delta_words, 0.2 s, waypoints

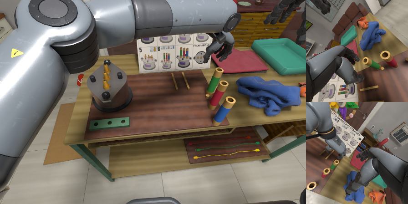R 352 164 391, 0 100 0, -6 0 100, 96, tips 17 -13 122, 29 106 123, 6 107 125, -18 107 121. L 236 315 481, -6 99 15, -94 -1 -35, 48, tips 16 -15 124, 26 -79 125, 6 -79 124, -15 -79 121. Camera 1327, 0 77 64, 100 0 0

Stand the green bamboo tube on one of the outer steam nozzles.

R right 1 L right 35 down 11 near 2 tipaway 0 open 2t500501500i500499500m500500500r500499500
